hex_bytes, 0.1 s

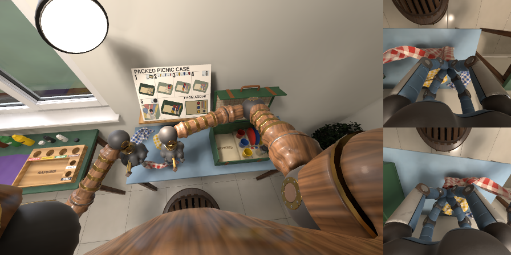R -101 761 266, -1 100 0, -84 -1 54, 0, tips 0 -12 173, 9 -1 172, -1 8 171, -11 0 174. L -302 758 244, -1 100 0, -63 0 -78, 5, tips 0 13 175, 9 3 173, -1 -11 174, -11 -1 174. Base. Camera 1006, 0 84 54, 100 0 0

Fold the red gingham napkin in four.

7A97A27A37FC80482EFFB80080080080080080080080080080080080085B7AB7A2800800800FFF800800800800800800800800800800800800800800800
